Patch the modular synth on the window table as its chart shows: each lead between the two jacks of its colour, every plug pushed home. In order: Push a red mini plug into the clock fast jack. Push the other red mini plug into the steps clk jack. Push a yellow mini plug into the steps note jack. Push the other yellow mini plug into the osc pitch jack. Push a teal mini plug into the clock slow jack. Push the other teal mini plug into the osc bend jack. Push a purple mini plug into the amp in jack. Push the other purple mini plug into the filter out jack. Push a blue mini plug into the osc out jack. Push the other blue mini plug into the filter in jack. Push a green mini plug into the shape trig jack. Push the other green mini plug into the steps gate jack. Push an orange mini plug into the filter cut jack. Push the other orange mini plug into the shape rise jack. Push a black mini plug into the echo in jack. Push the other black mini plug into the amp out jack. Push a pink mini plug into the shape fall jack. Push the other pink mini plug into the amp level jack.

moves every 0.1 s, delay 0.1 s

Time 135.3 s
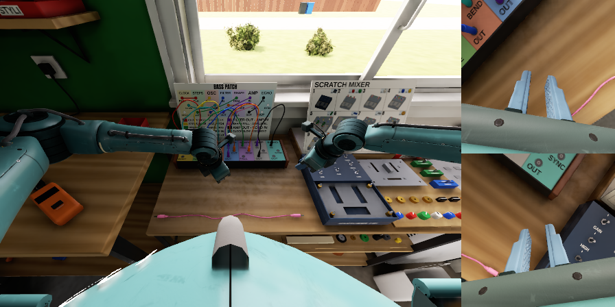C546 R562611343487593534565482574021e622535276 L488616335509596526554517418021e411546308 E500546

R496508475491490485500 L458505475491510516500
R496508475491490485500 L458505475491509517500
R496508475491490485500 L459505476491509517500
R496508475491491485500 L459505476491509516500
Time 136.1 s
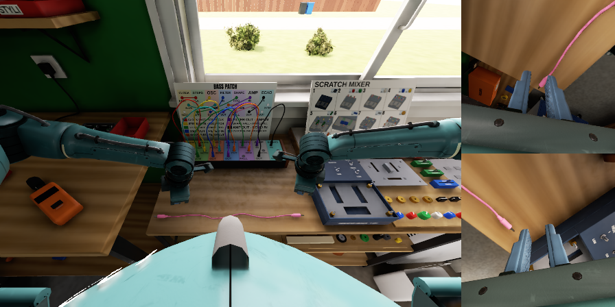C546 R559617321523597510532482593021e610533291 L454620315469595506522513403021e401541303 E500546

R496507475491490485500 L470511483492509515500e504504502
R497509478491491486500 L479517489492508514500e511507507
R498512483492491486500 L489522494493507513500
R500518488492491487500 L495522498495506511500
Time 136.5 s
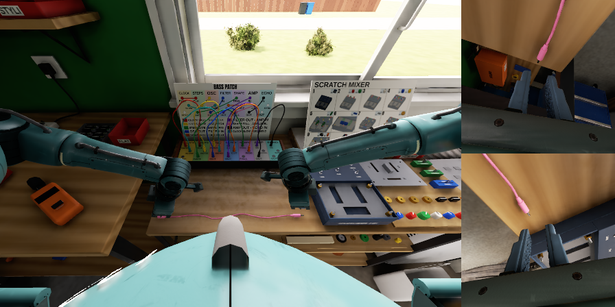C546 R557620312542591503516489598021e599534301 L441624308450587501507505400021e401542303 E500546

R502523494493492487500 L498516500496505508500
R502522498494494490500 L499509500
R501516500496495493500 L500504500499501501500
R501509500498497496500
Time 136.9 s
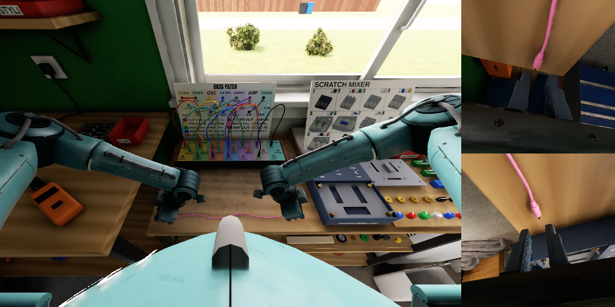C546 R557629308557582500503498600021e588541307 L439631308440580500500500400021e408547306 E500546

R500504500
hold
hold
hold
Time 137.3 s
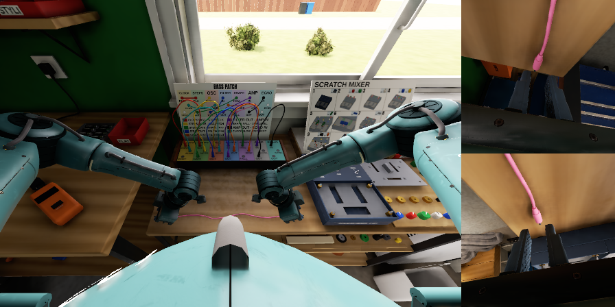C546 R557631308560580500501499600021e585543308 L439631308440580500500500400021e408547306 E500546

hold
hold
R501501500
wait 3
R500505501499499500496 L500505502500500500496
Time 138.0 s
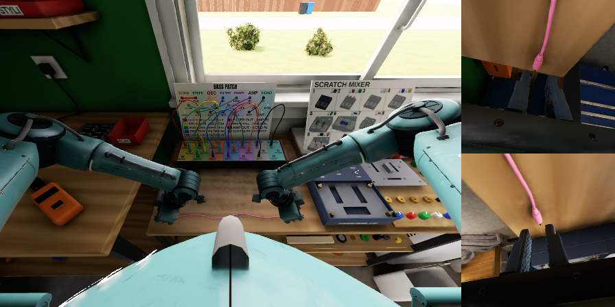C546 R558631308560580500501499600021e585543308 L439631308440580500500500400021e408547306 E500546

R500509503 L499509503500501501500
R500511502 L499512503
R500511501 L500511502
R500511500 L500511501
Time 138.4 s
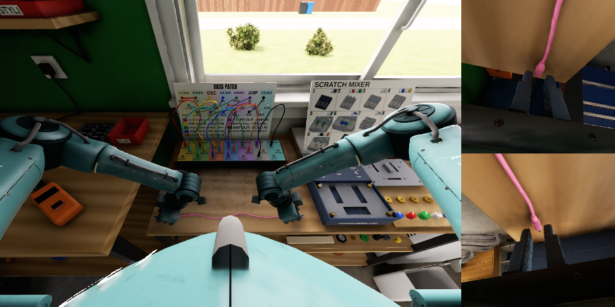C546 R558635309560580500500500600017e584545308 L439635309439580500499500400017e409549307 E500546

R500511500 L500510500
Re500507499 L500507500
R500503500
hold
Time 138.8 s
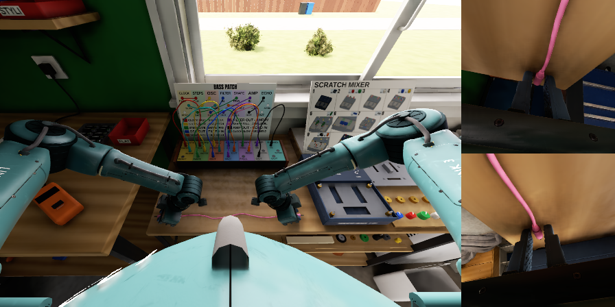C546 R558638309560580500500500600017e584548308 L439638309439579501499500400017e410551307 E500546

R500503500499500500483 L500503500500500499483
hold
hold
hold
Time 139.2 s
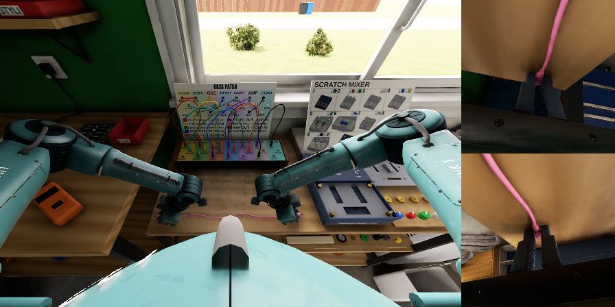C546 R557637310561579500500500600010e584548308 L439637309439579501499500400010e410551307 E500546

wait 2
R500499498 L500500500
R499494498500500501500 L500494500500500499500
R498483500502501503500 L502483500502498497500
R497474500503503505500 L503473500503497494500
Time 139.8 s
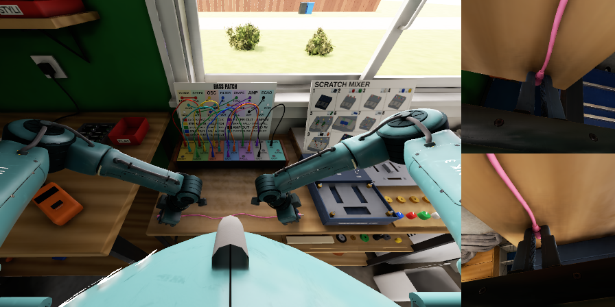C546 R557636309560580500500500600009e584547308 L439637309440580501499500400009e410551306 E500546

R497468501505506509500 L504467501505494491500
R496467502507508512500 L505467502507492488500
R495473504509509514500 L505473504509491486500
R495481505509510514500 L505481506509491485500e473486482
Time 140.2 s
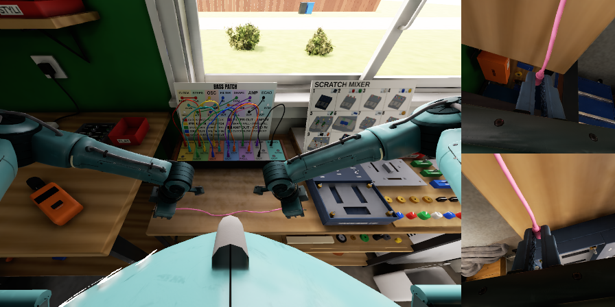C546 R556624310550586502508493599009e593539304 L441624309450587502507507400009e401543303 E500546

R495489508509510514500 L505489508509491484500e474489481
R494493510509510515500 L505493510509491484500
R494495509509509515500 L505495510509491485500
R494495510510509515500 L505495511509491485500
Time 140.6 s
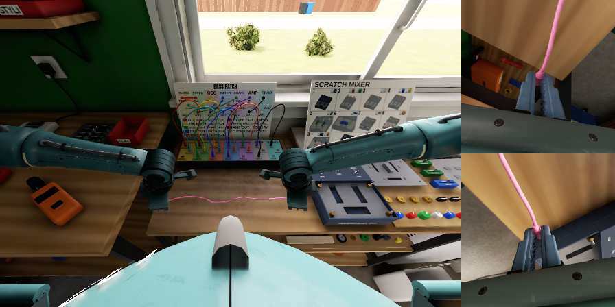C546 R554618312532594508524484596009e604535297 L443618312470595509523516404009e390538295 E500546

R495495510510510515500 L506495511509492485500
R495495510509510515500 L505495511509492485500
R495494510509509515500 L505494511510491485500
R495494510510509515500 L505494510509491484500
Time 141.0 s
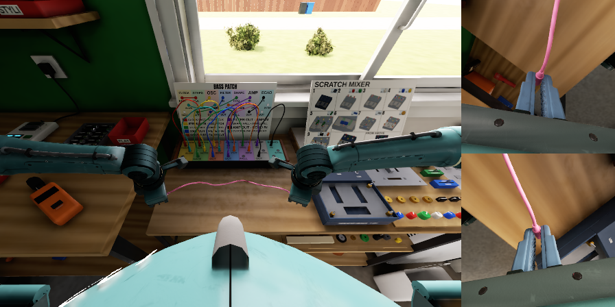C546 R552616317513597519541478588009e613536289 L445616317489598518538521410009e382539287 E500546

R495494511510510515500e516501481 L505493510509491484500
R495494511509510515500 L505493511509491485500
R495493511509509515500 L504493512510491485500
R496493510509509515500 L504493511509492485500
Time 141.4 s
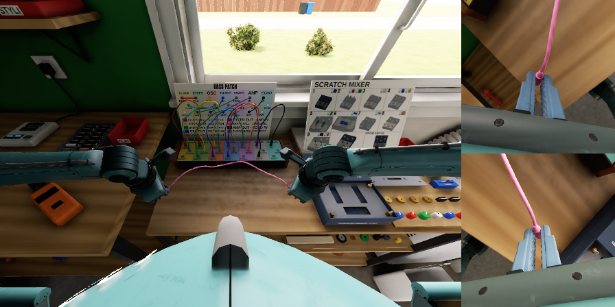C546 R550614321496595531558477578010e619537281 L448613321508595531555522419009e376540278 E500546

R496492510510509515500 L504492510509492484500
R496492511510510515500 L504492511509491484500
R496493511510510515500 L505493511509491485500
R496493513509509515500 L509493512509492486500
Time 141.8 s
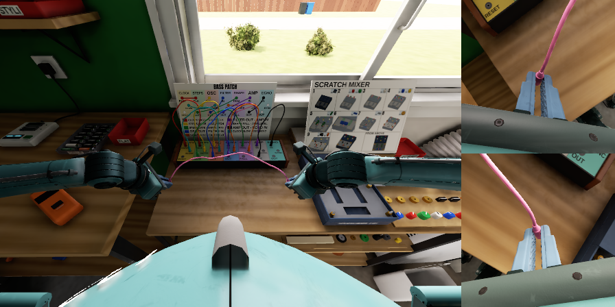C546 R548611326481587546572481566009e624540273 L449610326524586544569517430009e371542269 E500546

R497495521509509514500 L518495515507493488500
R498497531509509513500 L529498519506494490500
R499500542508508513500 L540501522505496493500e521513538
R499502550507507512500 L547503523504497494500e529514545
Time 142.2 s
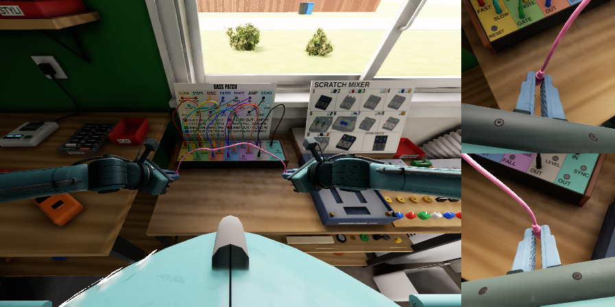C546 R547608334472575560583488554009e626544269 L457608332533576556578511439009e372546271 E500546

R498504553507506510500 L550503524503497495500e533518544
R495506552506506509500 L550504524503497495500e537520540
R489509548504504506500 L550504524503497495500
R485511544503503504500e476511530 L550503524503497495500
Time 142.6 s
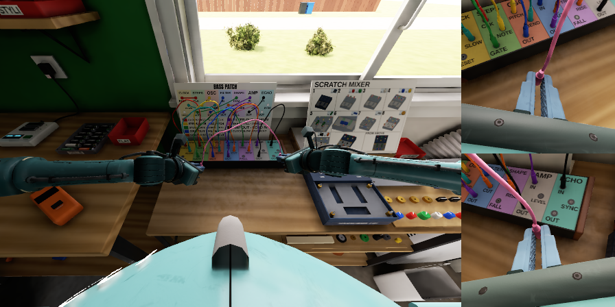C546 R546610355467565569589497545009e622549276 L477609341536571561582507443009e386553289 E500546

R482512541 L550503524503497495500
R483511537501501501500 L549503524503497495500
R486509528 L545505526503497495500e542514520
R491507519501500501500 L539507529503498496500
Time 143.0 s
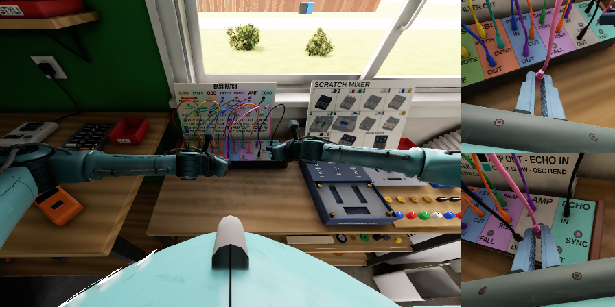C546 R539614372466561572591500543010e611553288 L498611351538565565585503447009e404561301 E500546

R495503510 L531508532503499497500
L523509532502499498500
L515508526501499498500
L509506518
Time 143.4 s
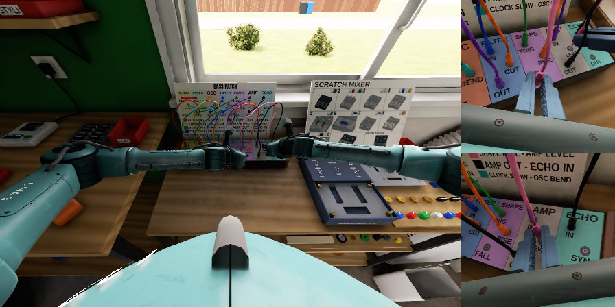C546 R537616378466560572591500542009e607555292 L512614364540561568586501449009e419565306 E500546

L503503509
L500501503
hold
hold
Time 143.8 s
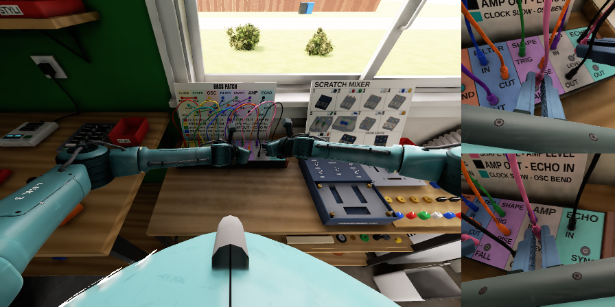C546 R537616378466560572591500543009e608555292 L515615368540560569586500449009e423566307 E500546

hold
hold
R500502500 L501503500
R501504500 L502507501
R501506500 L502508500
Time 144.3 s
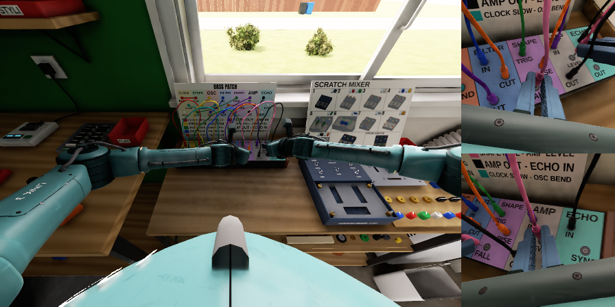C546 R537617378466560572591500543009e608555292 L515616368540561569586500450009e423566307 E500546

R500507500 L500507500
R500507500 L499507500
R500506500 L500507500
R500504500
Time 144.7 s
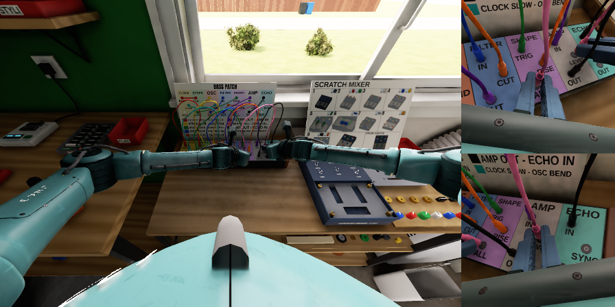C546 R537619378466560572590500543010e607556292 L515619369541560569586500449009e424568306 E500546

hold
hold
hold
R500507500 L499507500e501500500
R501511499 L499511500e502502500
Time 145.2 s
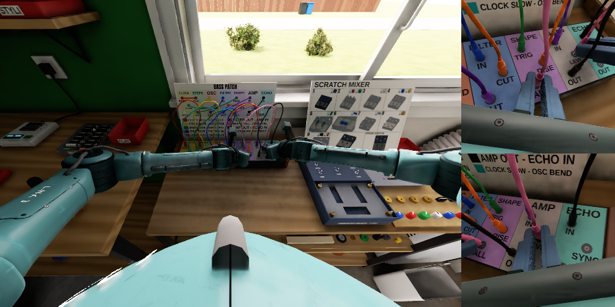C546 R537620378466560572591500543009e607557292 L515619369540560569586500450009e424569306 E500546

R501513499 L498514500e502505499
R501513499 L498514499e501506498
R501515498498501499500 L498515498e502505498
R502517498 L498517498
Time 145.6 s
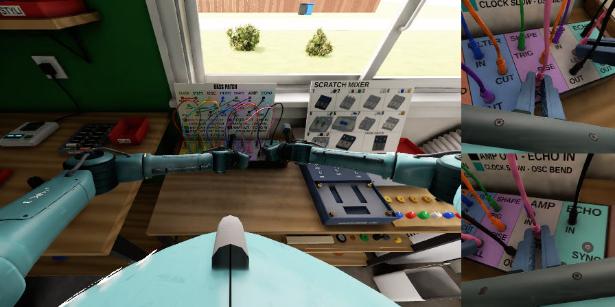C546 R537621378465558573590500543010e607559292 L515621369541558570586500449009e424570306 E500546

R501514499
R501512499 L498512499
R501506500 L499506500
R500501500 L499501500
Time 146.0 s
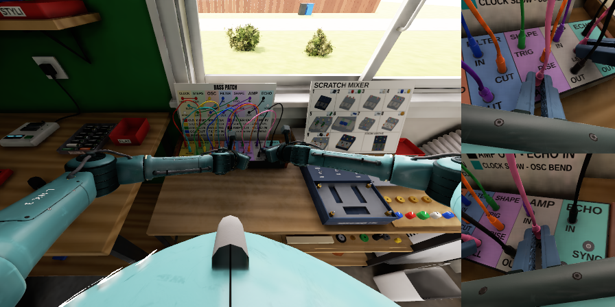C546 R537622378466558574591500542009e606561291 L516622369541558570586500449009e424571306 E500546

R500499500 L499500500
hold
hold
hold
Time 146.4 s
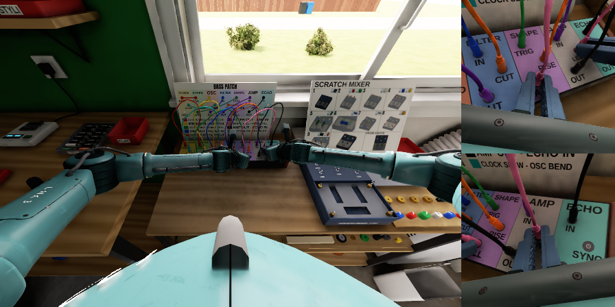C546 R537622378467560572591500542009e606559291 L515622368541560569586500449009e424570306 E500546

hold
hold
hold
R500499500500500500510 L499499500501499500510
R500499500500500500508 L499499500501499500508
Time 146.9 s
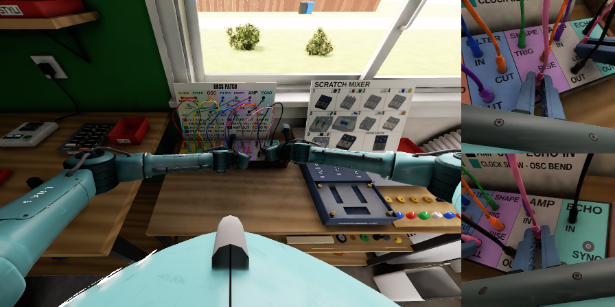C546 R537622378467561572591500542009e606559291 L515622368541560569586500449009e424570305 E500546

L500500499500500500500
hold
R501500499 L500499500
R502498497 L499497497
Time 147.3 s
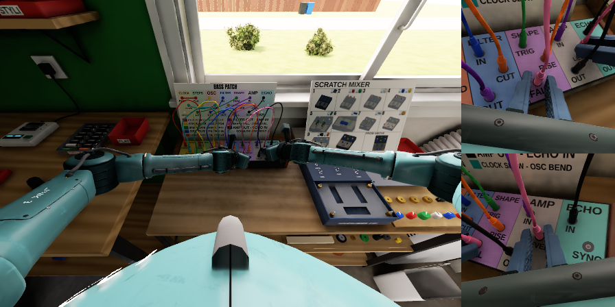C546 R537622378467561572591500542017e606559292 L515622368540560569587500450019e424570305 E500546

R503496493 L496494493
R506491487 L492490487
R509488481 L489485482
R512483475e521487483 L484480476e477490496
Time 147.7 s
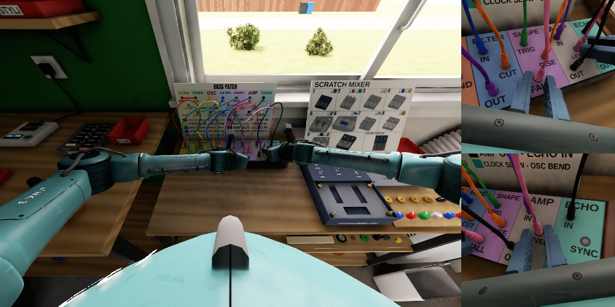C546 R538620375467561572591500542017e609558289 L513620366540560569586500450017e421569305 E500546

R514481469 L478478473500498500500e472489494
R515479464500501500500 L470480473500496500500e469491490
R514480461500502500500 L463485474500494500500e467494485
R511481459500505500500 L458487476500493500500
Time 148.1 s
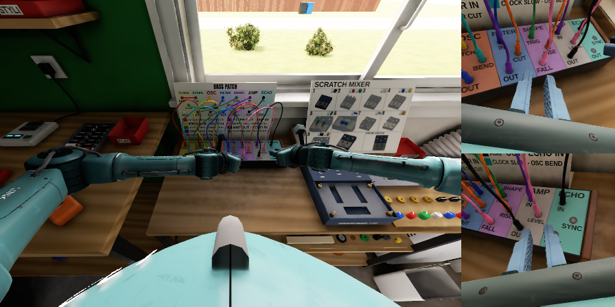C546 R544612362467561572591500541017e618552280 L504611355538560570588500452017e410565302 E500546

R508483458500508500500 L455490477500491500500
R504486458500509500500 L454491478500491500500
R502488463500509500500 L454491478500491501500e467492476
R501492472500508500500 L456491479500491501500e469490476
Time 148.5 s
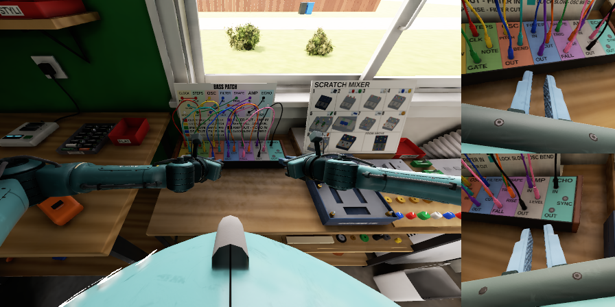C546 R547605345474560575595500533017e625551269 L486606346530560574593500462017e395564293 E500546

R501495483500505500500 L461492481500492500500e473491476
R501498492 L470495486500494500500e480493480
L481497491500496500500
L491499496
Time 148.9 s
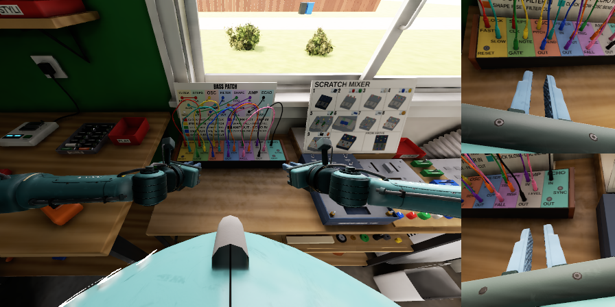C546 R548602337480560577597500525017e626551266 L470603338522560577596500472017e384560284 E500546

hold
hold
hold
hold
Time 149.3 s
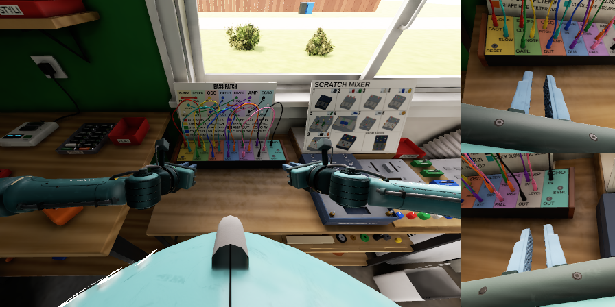C546 R548602337480560577597500525017e626551266 L468602337521560577597500474017e382559282 E500546

hold
hold
hold
hold
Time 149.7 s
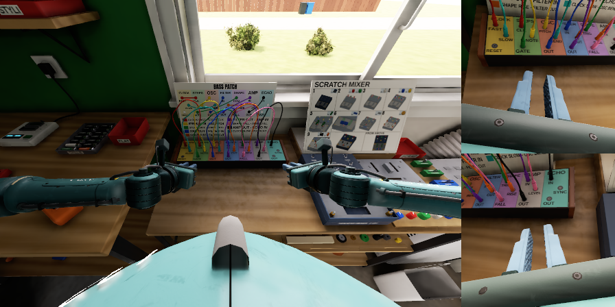C546 R548602337480560577597500525017e626551266 L468602337521560577597500474017e382559282 E500546

hold
hold
hold
hold
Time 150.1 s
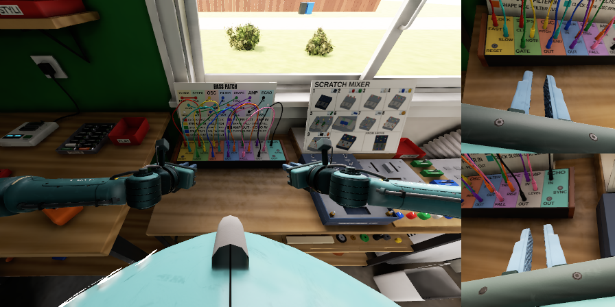C546 R548602337480560577597500525017e626551266 L468602337521560577597500474017e382559282 E500546

done
